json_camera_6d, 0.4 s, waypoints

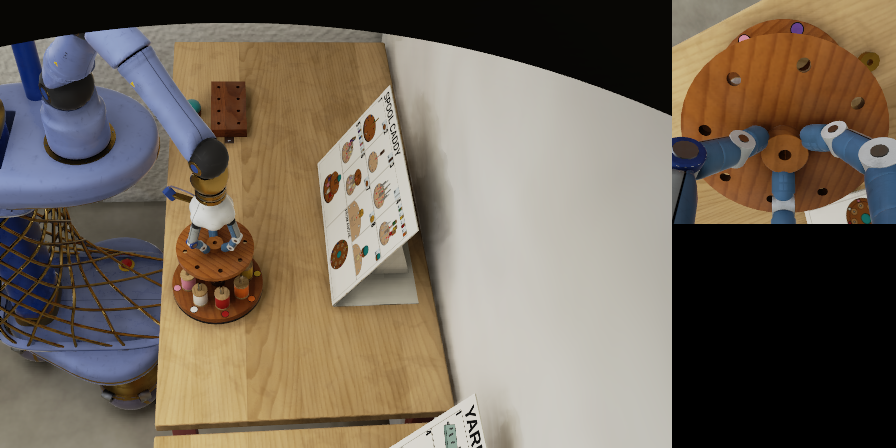R -249 38 1685, -7 62 78, 75 -48 45, 27, tips 0 -21 146, 19 11 146, -19 11 146. Base. Camera 1512, 7 -62 -78
{"arm": {"position": [-0.249, 0.038, 1.685], "rotation": [-0.659, -0.615, 0.434, 0.749, -0.483, 0.453], "gripper": 0.027, "thumb": [0.000, -0.021, 0.146], "index": [0.019, 0.011, 0.146], "middle": [-0.019, 0.011, 0.146]}, "base": [0.000, 0.000, 0.000]}

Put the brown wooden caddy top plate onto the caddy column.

{"arm": {"position": [-0.249, 0.044, 1.692], "rotation": [-0.666, -0.605, 0.436, 0.744, -0.490, 0.455], "gripper": 0.013, "thumb": [0.000, -0.009, 0.141], "index": [0.004, 0.002, 0.138], "middle": [-0.002, 0.002, 0.138]}, "base": [0.000, 0.000, 0.000]}
